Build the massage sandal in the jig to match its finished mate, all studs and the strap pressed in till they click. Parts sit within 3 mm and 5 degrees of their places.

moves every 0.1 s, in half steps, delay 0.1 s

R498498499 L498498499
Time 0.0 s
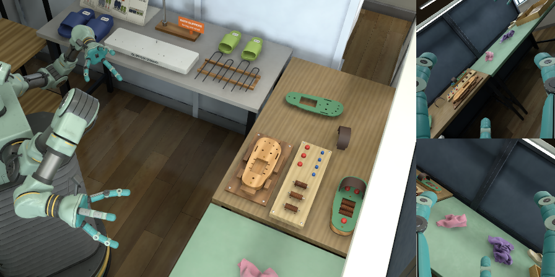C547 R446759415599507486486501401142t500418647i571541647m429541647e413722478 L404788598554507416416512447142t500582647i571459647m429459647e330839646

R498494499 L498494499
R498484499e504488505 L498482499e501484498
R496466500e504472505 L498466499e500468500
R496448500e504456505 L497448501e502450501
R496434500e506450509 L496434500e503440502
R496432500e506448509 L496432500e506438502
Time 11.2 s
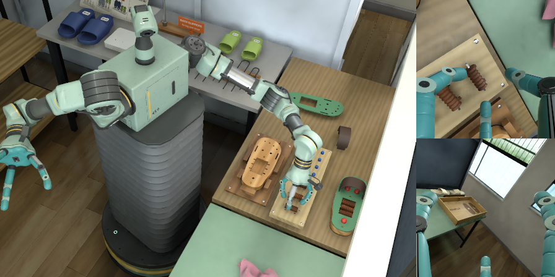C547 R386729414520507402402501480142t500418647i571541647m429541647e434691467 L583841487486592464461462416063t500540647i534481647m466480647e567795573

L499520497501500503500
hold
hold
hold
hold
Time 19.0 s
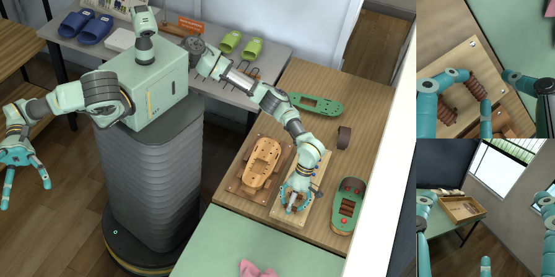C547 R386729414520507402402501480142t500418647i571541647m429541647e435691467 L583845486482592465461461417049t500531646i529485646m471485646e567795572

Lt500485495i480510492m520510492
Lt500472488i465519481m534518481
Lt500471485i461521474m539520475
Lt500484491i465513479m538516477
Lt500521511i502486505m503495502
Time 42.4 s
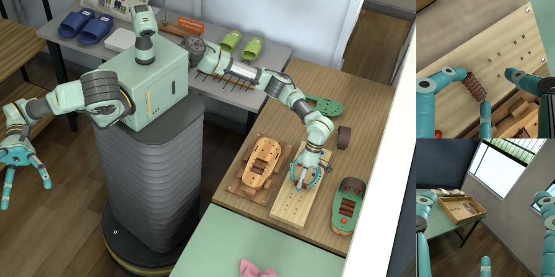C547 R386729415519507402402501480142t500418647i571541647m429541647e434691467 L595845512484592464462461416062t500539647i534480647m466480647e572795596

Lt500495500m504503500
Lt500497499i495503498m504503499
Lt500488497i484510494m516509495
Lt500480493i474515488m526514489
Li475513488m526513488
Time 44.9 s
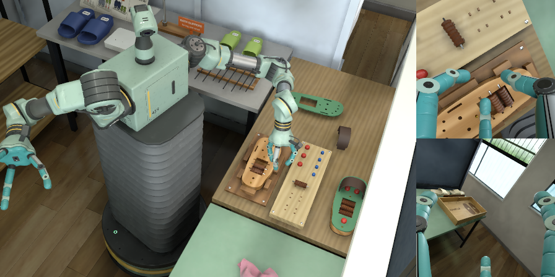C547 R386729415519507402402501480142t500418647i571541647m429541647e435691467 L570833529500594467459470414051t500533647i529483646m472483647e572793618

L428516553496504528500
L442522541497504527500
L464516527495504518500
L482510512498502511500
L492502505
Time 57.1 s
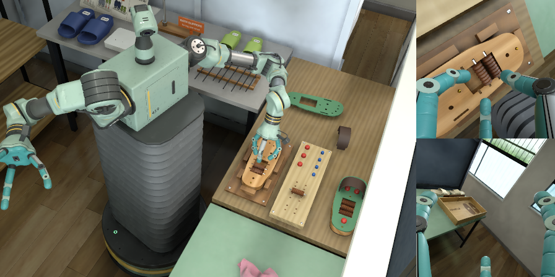C547 R386729415519507402402501480142t500418647i571541647m429541647e435691467 L559837537484592464462460416050t500533647i528483646m472483646e568796628

hold
L509488489503498492500t500507499i506497500m494497500
L522480474505496482500
L540476452507494471500t500506500
L555478438506494466500
L571482424505494467500
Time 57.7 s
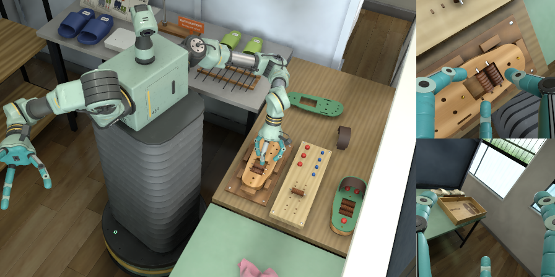C547 R386729415519507402402501481142t500418647i571541647m429541647e435691467 L564834531496594466460468414063t500540647i534481646m466480647e571794620

L580486416502496475500
L588494412500498488500
L589500410499502502500e505498408
L586506415498504518500
L579510422495506530500
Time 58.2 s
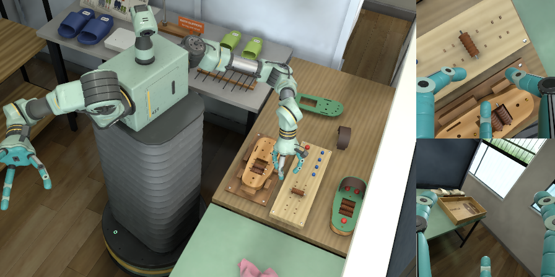C547 R386729415519507402402501481142t500418647i571541647m429541647e435691467 L583834512500595467458470414063t500540647i534480646m466480647e574791602

L566514438494506534500
L552518453495504530500
L532514473497502519500
L516506486
hold
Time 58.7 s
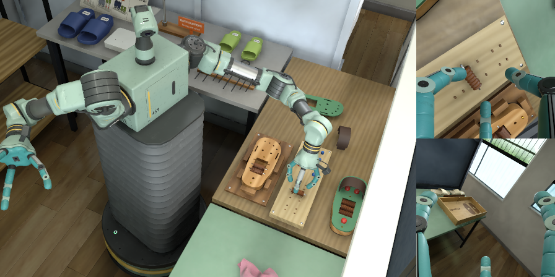C547 R386729414520507402402501480142t500418647i571541647m429541647e434691467 L592836504484592465462462416063t500540647i534480646m466480647e573790589

hold
hold
hold
L497518501499498502500
L497536501
L496548500497498501500
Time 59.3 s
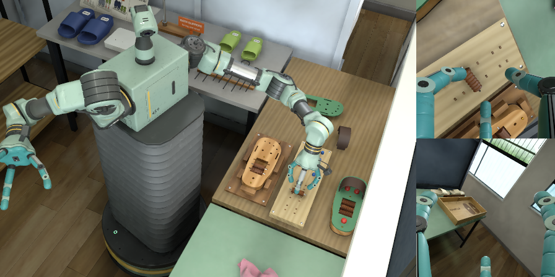C547 R386729415519507402402501481142t500418647i571541647m429541647e434691467 L591839504484592465462461416063t500540647i534480646m466480647e572792588

L497544501498498499500
L497528501
L499512502
L499502502
hold
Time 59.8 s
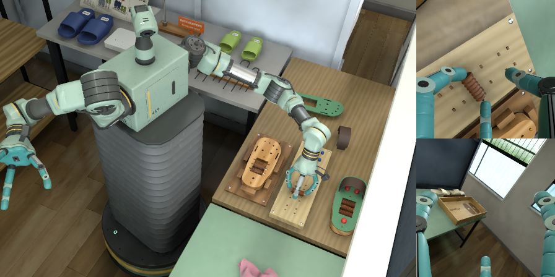C547 R386729415519507402402501480142t500418647i571541647m429541647e434691467 L591845503484592464463461416063t500540647i534480646m466480647e571795589

Lt500496500i497502500m504502500
Lt500495500i496502500
L499498502t500495500m504502500
Lt500496500i496502500m503502500
Lt500492498i490505498m510506497
Lt500482494i478512492m522513491
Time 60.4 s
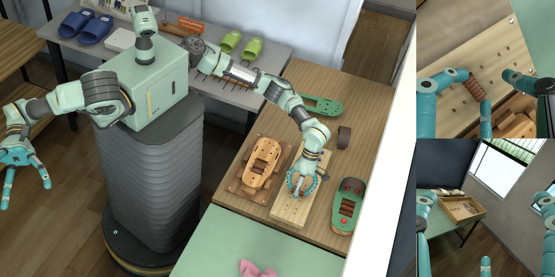C547 R386729415520507402402501480142t500418647i571541647m429541647e434691467 L591845503484592464463461416051t500533646i530483646m470483646e571795588

Lt500477491i471516486m530517485
L498500503t500506502i500497501m500497501
Li501495502m496493503
Li501494502m494488504
Li501493501m497491502
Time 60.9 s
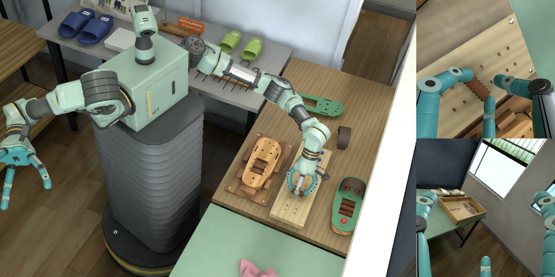C547 R386729415519507402402501480142t500418647i571541647m429541647e435691467 L591845503485592464463461416046t500530646i529487646m471487646e571795589

Li500494501m500492501
hold
Lm502495500
Li498499500
Lm502496500
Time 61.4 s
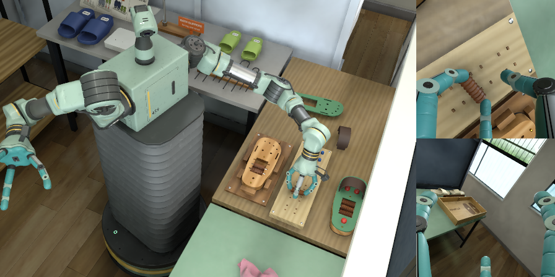C547 R385729415519507402402501481142t500418647i571541647m429541647e435691467 L591845503484592464463461416054t500533647i530481647m469482647e571795589

Li497500499
Lm503497500
Li497501499m503498500
L501496503i497501499m504498500
L501490503i496502499
L501482503m504499500
L499476502i496502499m504500499
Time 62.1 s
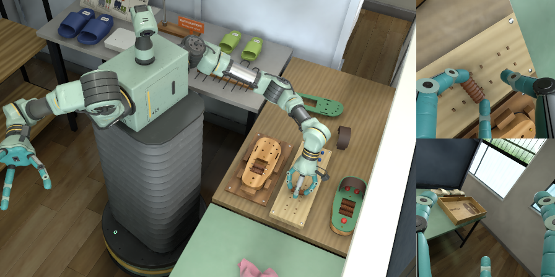C547 R386729415520507402402501480142t500418647i571541647m429541647e435691467 L591844503484592464463461416053t500533647i530482647m470480648e571795589

L499476502m504502499
Lm505502499
Li495502499m505503499
hold
Lm505503498
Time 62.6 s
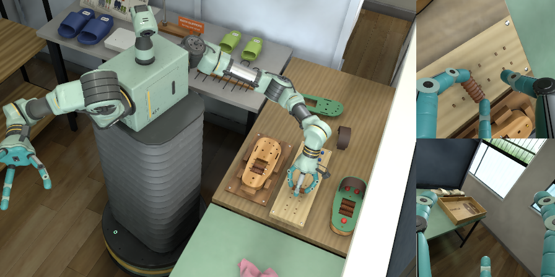C547 R386729415520507402402501480142t500418647i571541647m429541647e434691467 L591842503484592464463461416052t500533647i530484647m470482647e572793589

Lm505503498
L495494504i494501499
L486484515500498493500m505502498
L472472529501498487500m506502499
L451462549504496476500e506502564
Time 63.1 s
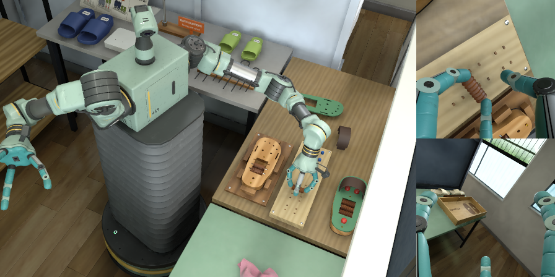C547 R386729414520507402402501480142t500418647i571541647m429541647e434691467 L590840505487593464462462415051t500533647i530484647m470484646e572793592

L433460566504496472500m506501499
L421466578505496474500i493500499
L417474584502498482500
L417482584502500494500
L416490586501502503500m507500498
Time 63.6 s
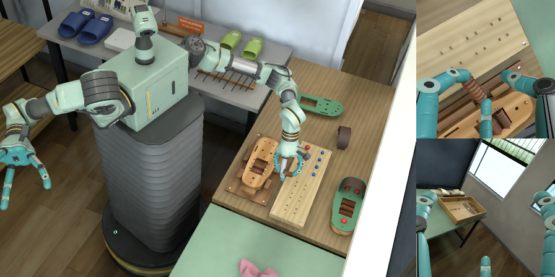C547 R385729415519507402402501481142t500418647i571541647m429541647e435691467 L576834519503594466459470414051t500533647i529483647m470484647e573793608

L419496585499504516500i493501498
L421502585498506525500
L432510575498506529500
L445516560496506528500
L465514539497504519500i492501498m508501499
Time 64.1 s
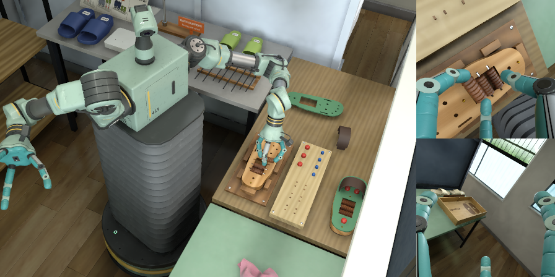C547 R386729415520507402402501480142t500418647i571541647m429541647e435691467 L560835536487593464462462416051t500533647i529483647m470484646e570795624

hold
hold
hold
hold
hold
L498510499501502503500m509501498
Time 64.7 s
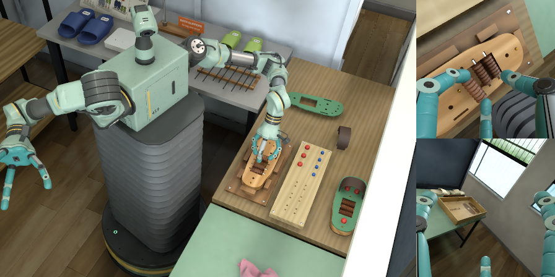C547 R386729415520507402402501480142t500418647i571541647m429541647e435691467 L559836537484592464462461416051t500533647i529483647m470484647e569796627

L498522496502504504500
L496532495
L498532496
L498528499m509501497e492522495
L500524500i491501498
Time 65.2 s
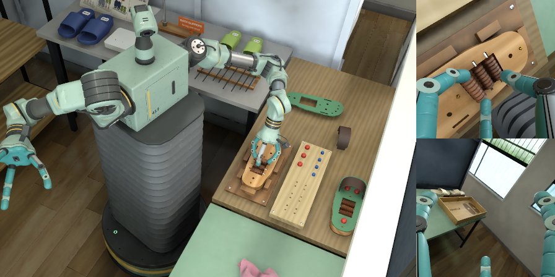C547 R386729415520507402402501480142t500418647i571541647m429541647e435691467 L559842536482592466461461416051t500533647i529483647m471483647e568798626

hold
L499506502m509501498
Lm510501498
hold
hold
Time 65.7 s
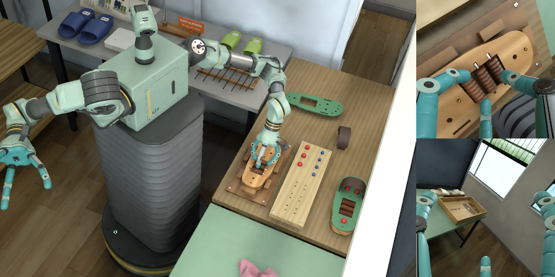C547 R386729415519507402402501480142t500418647i571541647m429541647e435691467 L559844536482592465461461417051t500533647i529484646m471483646e567800626

Lt500507500i498497499m504497498
L497498501m503497498
L497496501i500496499m502497499
Li500497499m502497499
Li500497500m501498500
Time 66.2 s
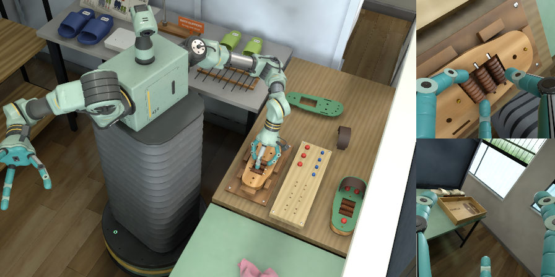C547 R386729415519507402402501481142t500418647i571541647m429541647e435691467 L559844536482592465461461416058t500540647i531480646m471480646e567800626

L499496502i501498500m499499500
hold
Li502499501m498500501
Lm497500501
Li502500501m497501501
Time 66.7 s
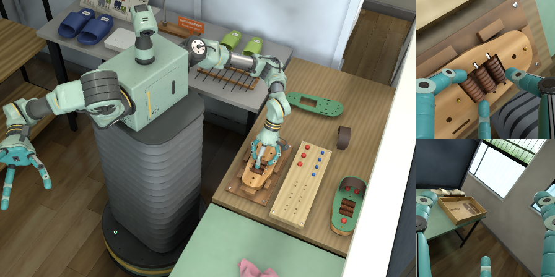C547 R386729415519507402402501480142t500418647i571541647m429541647e435691467 L559843536482592465461461416061t500540647i532479646m468479646e567800626

L503490507502500497500t500508500i510496500m490497500
L506478516504498491500t500516500i520490500m484493500
L515466531508494481500t500523500i529484498m478488500
L525460550508492472500t500523500i527485499m476486500
L534462565511490464500t500527499i522488499m476486499
L542466579511488462500t500518500i513493500m483490499
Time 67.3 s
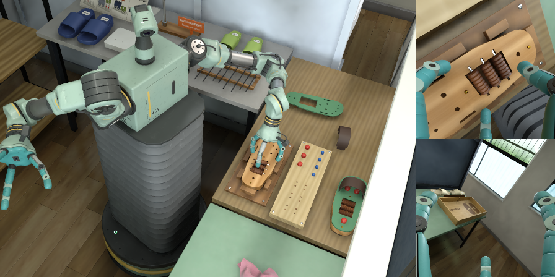C547 R386729415519507402402501480142t500418647i571541647m429541647e435691467 L563838543495595469460470414128t500570647i565462646m439465647e568794630

L548472591510488459500
L555474600510488459500t500505500
L558478606512488460500t500502500
L561480608512490463500
L563482610515490467500
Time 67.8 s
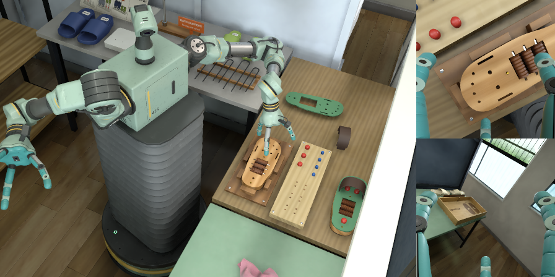C547 R386729415519507402402501480142t500418647i571541647m429541647e435691467 L575833563524594477461488409142t500582647i571459646m429459646e565783646

L561486611518490471500
L563488612520490477500
L564490611521490483500
L566492612519490489500
L566492612518492495500
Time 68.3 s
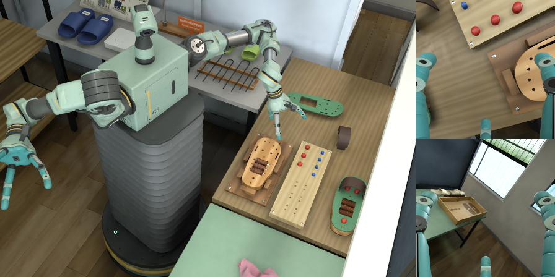C547 R386729415520507402402501480142t500418647i571541647m429541647e435691467 L587832583539591489466504406142t500582647i571459646m429459646e557774660

L566494612514492500500
L566496612511494505500
L566498612507494507500
L566500612505494510500
L568502613503494514500
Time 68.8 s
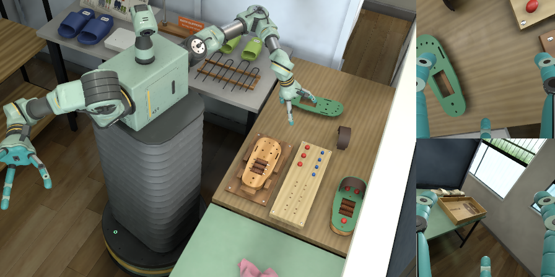C547 R386729415520507402402501480142t500418647i571541647m429541647e435691466 L601831605538592499470512405142t500582647i571459646m429459646e549765670

L568504613504494517500
L566508612504492517500
L565512609503492514500
L557516599503492509500
L548520584507492504500
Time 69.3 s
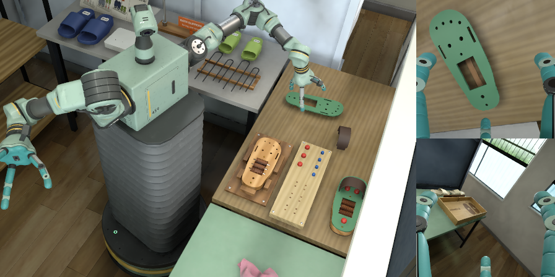C547 R386729415520507402402501480142t500418647i571541647m429541647e435692466 L614834628527596503474511404142t500582647i571459646m429459646e546762672

L531516558
L517510532
hold
hold
hold
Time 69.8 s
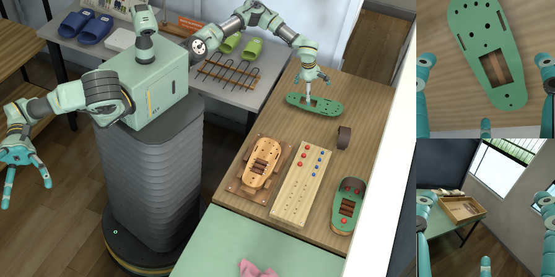C547 R386729415520507402402501480142t500418647i571541647m429541647e435692466 L620837638526596506476513404142t500582647i571459646m429459646e547763672

hold
hold
hold
L495496497
hold
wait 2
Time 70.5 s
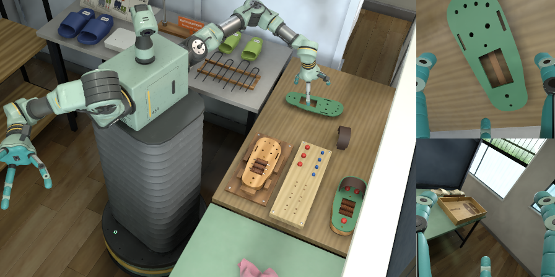C547 R386729415519507402402501480142t500418647i571541647m429541647e435692466 L620837637526596507477513404142t500582647i571459646m429459646e547763672

hold
L506512502497500512500
L514530504494498524500
L523548505491498537500
L524554504490500541500
L518552502493500533500
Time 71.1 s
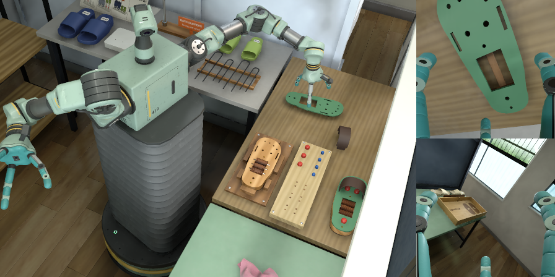C547 R386729415520507402402500480142t500418647i571541647m429541647e435692466 L623844638507600502476504403142t500582647i571459646m429459646e553771665

L510546499495500523500
L502540501
L497534501
L496524502500500500500
hold
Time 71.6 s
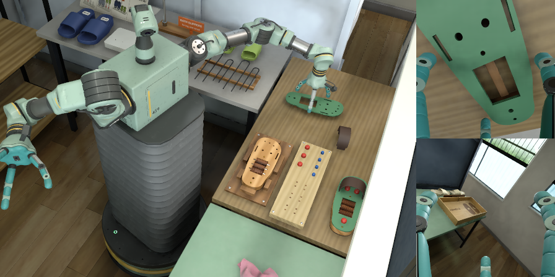C547 R386729415520507402402501480142t500418647i571541647m429541647e435691466 L624852638500600500475500403142t500582647i571459646m429459646e558777659

hold
hold
L498496499
Lt500495500i495503501m505503501
hold
Li495503500m505503500
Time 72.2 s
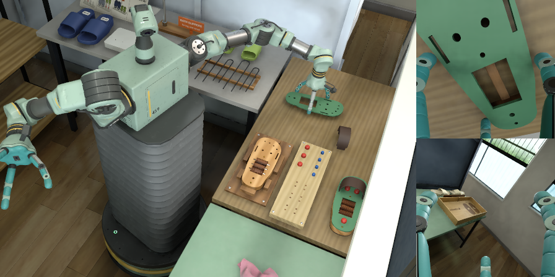C547 R386729415519507402402501480142t500418647i571541647m429541647e435691466 L624853638500600500475500403142t500579647i569460647m432460647e558778658

Lt500497500i497502500m504502500
Lt500501500i497502500m504502500
Lt500499501i498501501m502501501
Lt500495502i494504502m505504502
Lt500493502i494504502m506504502
Lt500493501i494504501m507505501
Lt500493501i495504501
Li496505501m504504501
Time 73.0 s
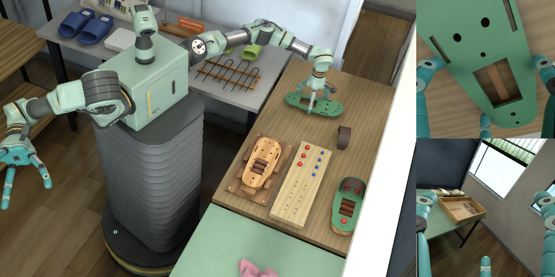C547 R386729415519507402402501481142t500418647i571541647m429541647e435691466 L624853638500600500475500403129t500577647i561463648m441464648e558778658

Li497505501m502504501
Lm501504501
hold
Li498506501
hold
L497494501
L497484501
L497472498
L489462488500490496500
L479458474501480491500
L466458457501468487500i499506501m500505501
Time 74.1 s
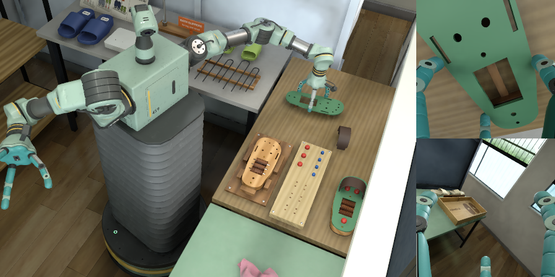C547 R386728415519507402402500481142t500418647i571541647m429541647e435691466 L623849637501600500478501403130t500577647i562464648m440464648e557775660

L456458443500462481500
L446462429498460477500
L438464419496460476500
L432468411494460477500
L427470403491460477500
